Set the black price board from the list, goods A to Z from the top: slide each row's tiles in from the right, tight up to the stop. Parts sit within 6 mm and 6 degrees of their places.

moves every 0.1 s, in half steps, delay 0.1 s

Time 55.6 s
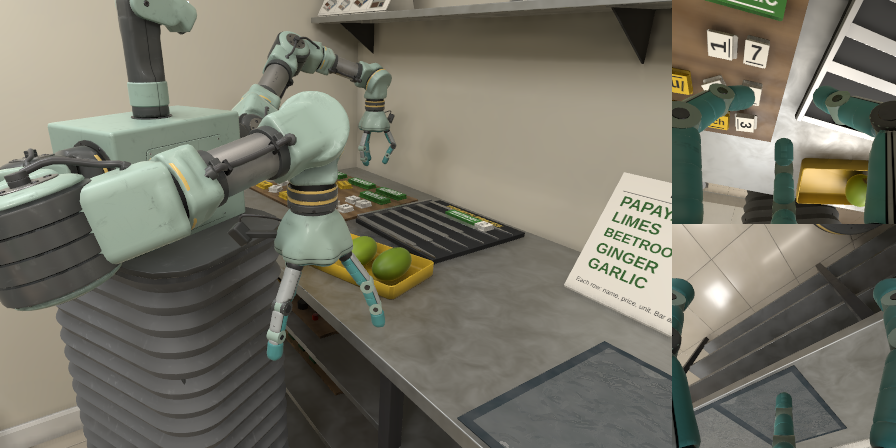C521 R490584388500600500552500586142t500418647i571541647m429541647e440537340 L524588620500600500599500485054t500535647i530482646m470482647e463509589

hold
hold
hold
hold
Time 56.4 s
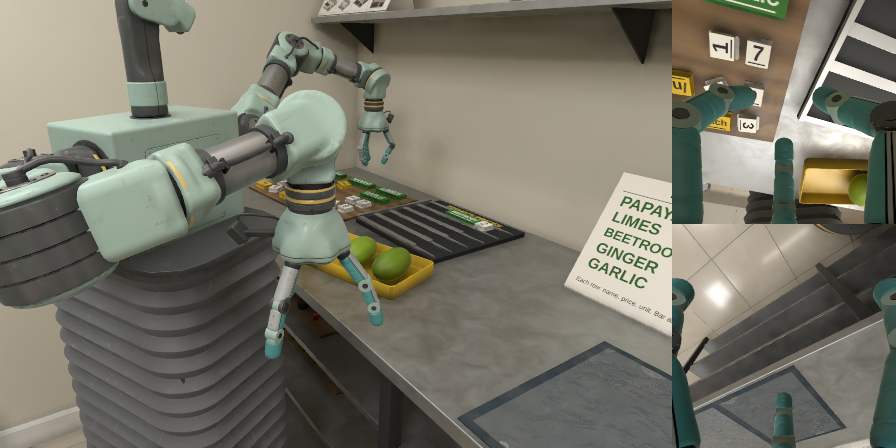C521 R490584387500600500552500585142t500418647i571541647m429541647e440537340 L523590621500600500597500477050t500533646i529483646m472484646e462512590

L466608549500602500500t500502501i502499501m497499501
L475610535500594500500
L486588520502572499500
L494550505502542499500
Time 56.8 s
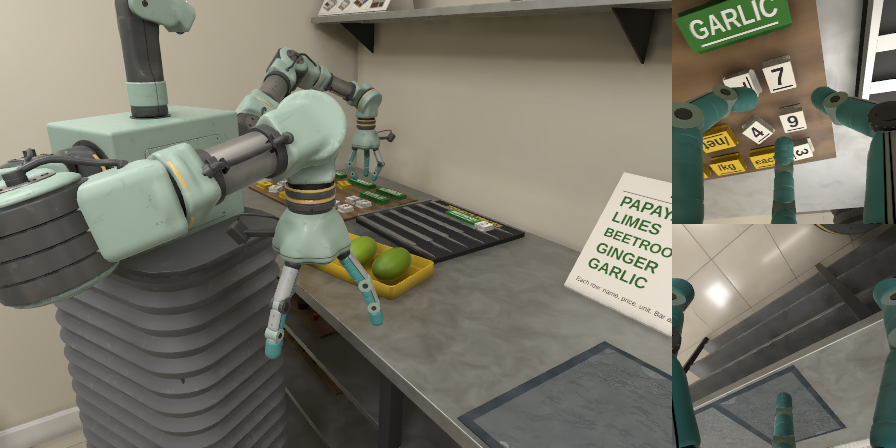C521 R490584388500600500552500585142t500418647i571541647m429541647e440537340 L518608629500600499571500429051t500534647i529483646m471484647e462523595

hold
hold
hold
hold
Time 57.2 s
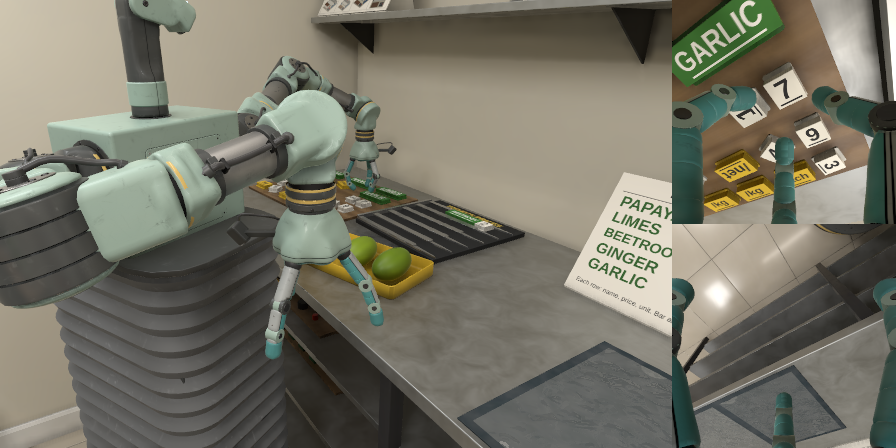C521 R490584387500600500552500585142t500418647i571541647m429541647e440537340 L518612629500600500561500421052t500534647i529483646m470484647e462525595

hold
L497498500
L497498500
L498498501
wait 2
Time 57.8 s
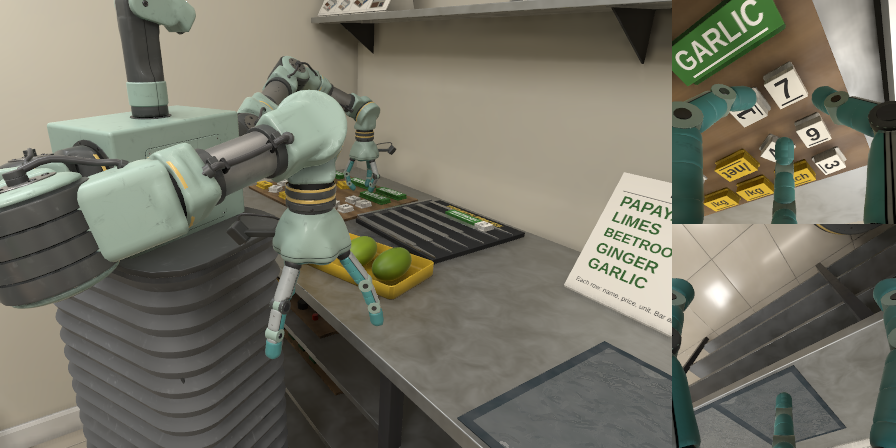C521 R490584387500600500552500585142t500418647i571541647m429541647e440537340 L518612629500600500561500421052t500534647i529483646m470484647e462525595

hold
L497518497
L497540497
L497556497
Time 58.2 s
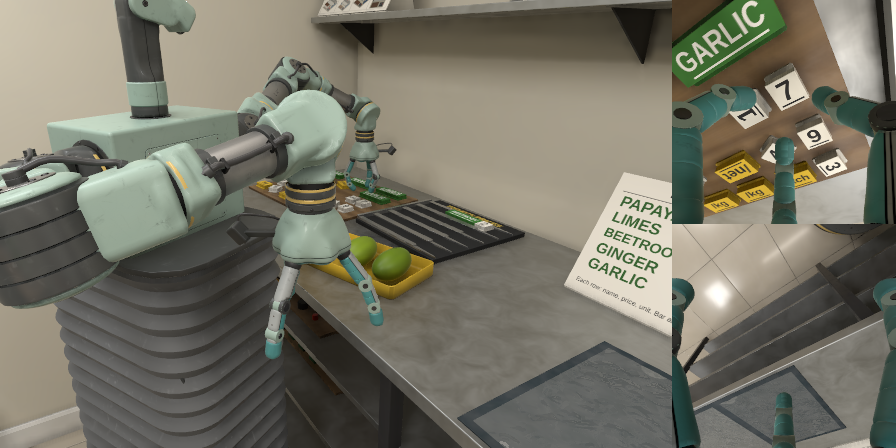C521 R490584387500600500552500585142t500418647i571541647m429541647e440537340 L518615629500600500561500421052t500534647i529483646m470484647e463526595

L499554498
L497542500
L499528498
L497514500
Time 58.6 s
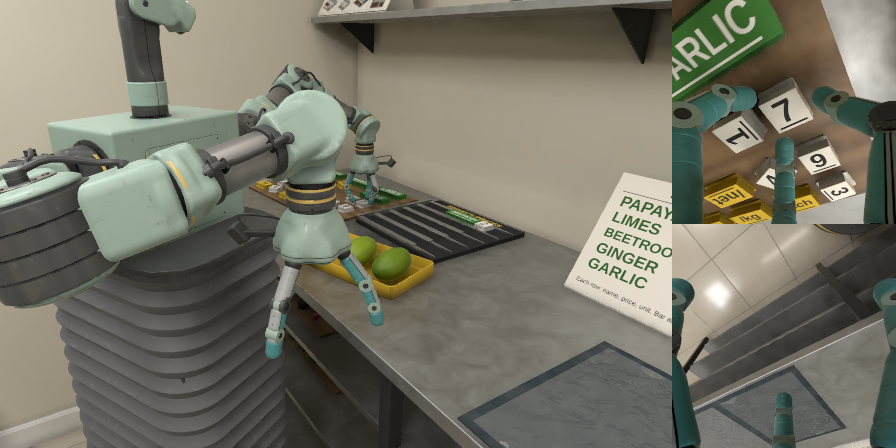C521 R490584388500600500552500585142t500418647i571541647m429541647e440537340 L518624629500600500561500421052t500534647i529483646m470484647e465531596

hold
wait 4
L499496498
L499494498
hold
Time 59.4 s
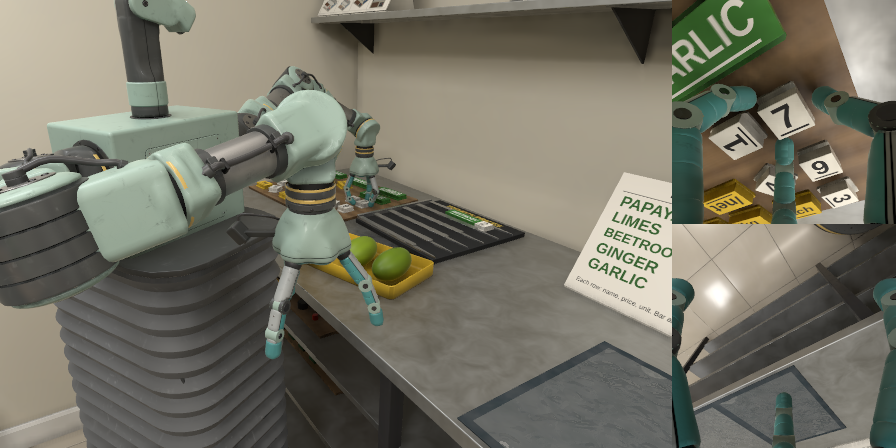C521 R490584387500600500552500585142t500418647i571541647m429541647e440537340 L518625629500600500561500421052t500534647i529483646m470484647e465531596

hold
hold
Lt500496500i497502500m504502500
Lt500491500i493504500m507504500
Lt500496499i495503499m505502499
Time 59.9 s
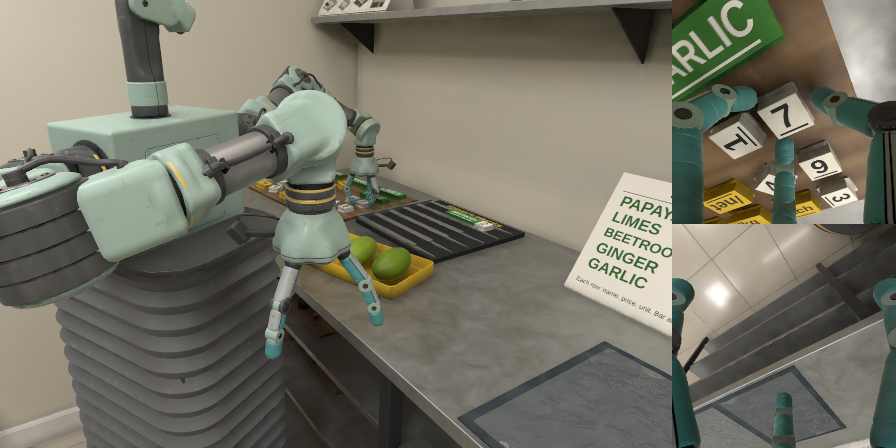C521 R490584387500600500552500585142t500418647i571541647m429541647e440537340 L518625629500600500561500421045t500530647i527485647m473485647e465531596

Lt500498500i498501500m502501500
Lt500499500i499500500m502500500
Lt500495499i494503498m506503498
Lt500492497i490505496m510505496
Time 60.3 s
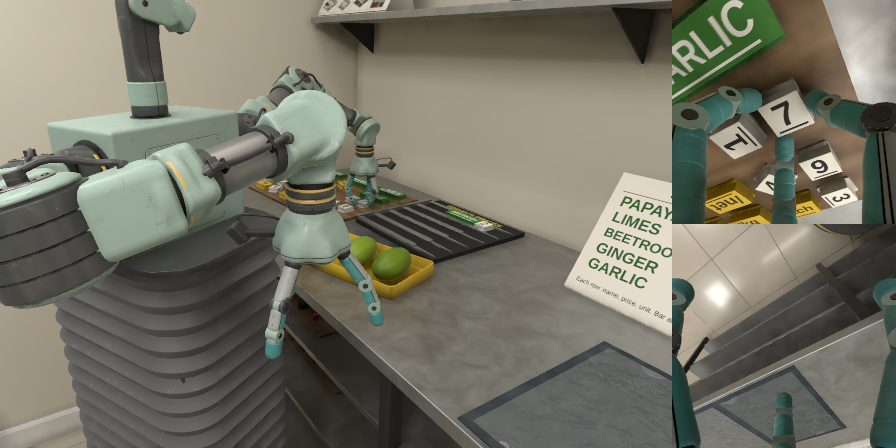C521 R490584387500600500552500585142t500418647i571541647m429541647e440537340 L518625629500600500561500421039t500526646i524486646m476486646e465531596

Lt500491497i488506496m512506496
L496494498i489506496m511506496
L496482498t500493498
L500464497e496488498
L515446492500498500500e505484496
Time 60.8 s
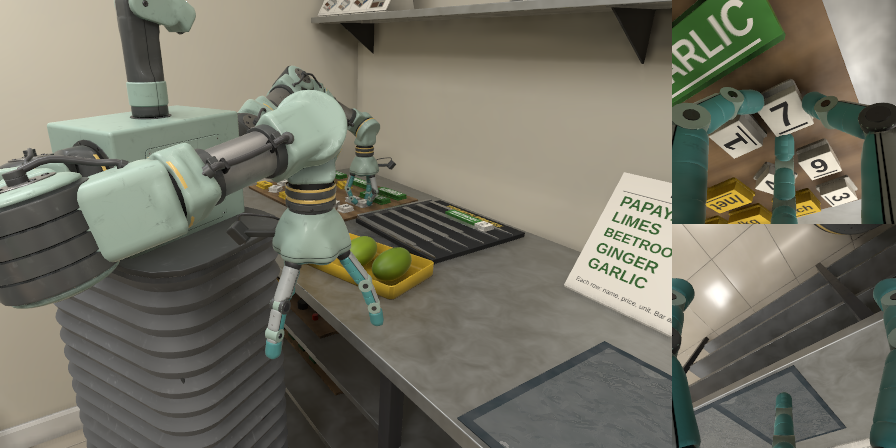C521 R490584387500600500552500585142t500418647i571541647m429541647e440537340 L518623629500600500561500421037t500525646i524487646m476487646e464530596

L536436484500494500500
L568438472500490500500
L596446461500486500500
L615460452498486501500
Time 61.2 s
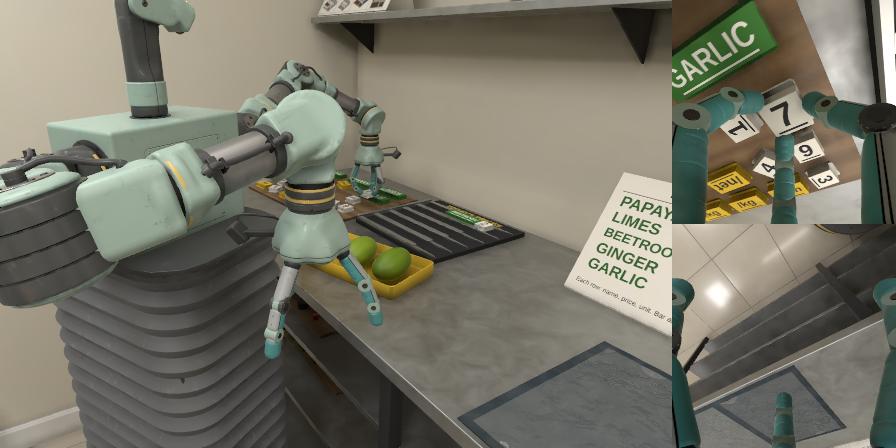C521 R490584387500600500552500585142t500418647i571541647m429541647e440537340 L526613626500600500564500423037t500525646i524487646m476487646e470527594

L618470452500486500500
L600480460500488500500
L576484468
L539490481
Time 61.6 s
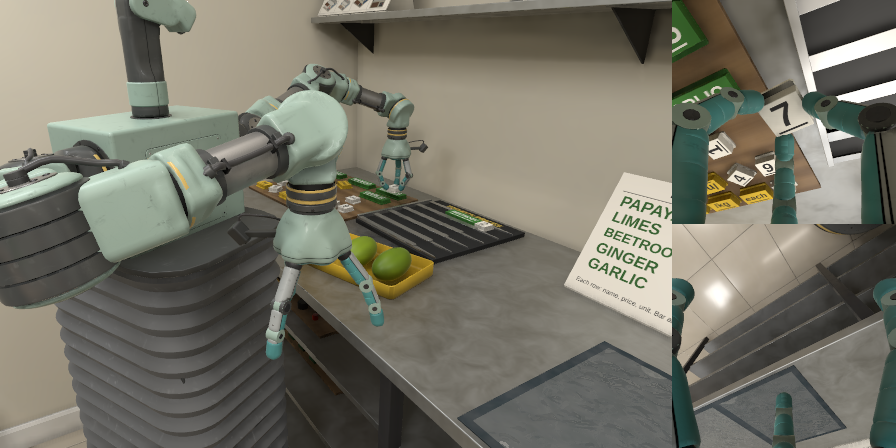C521 R491584387500600500552500585142t500418647i571541647m429541647e440537340 L544609619499600500570500428037t500525646i524487646m476487646e482530591

L516492491
L500496497
hold
hold
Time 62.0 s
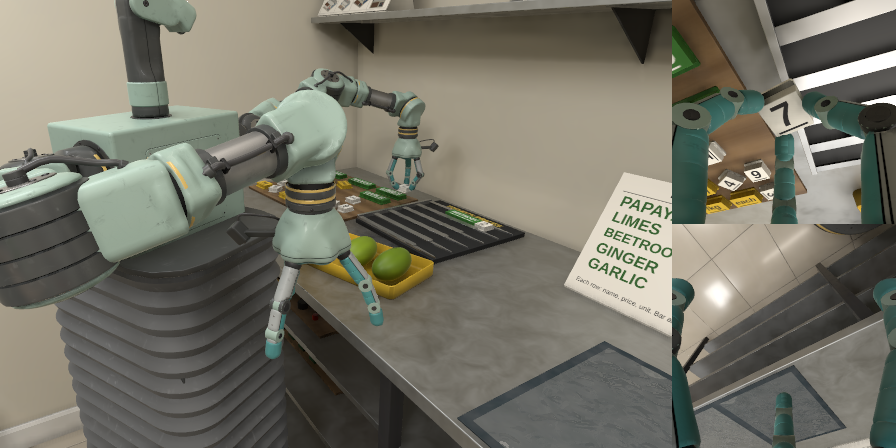C521 R490584387500600500552500586142t500418647i571541647m429541647e439537340 L549608617500600500571500429037t500525646i524487646m476487646e486532589

B500500499
B503501490
B507502475
B512503456
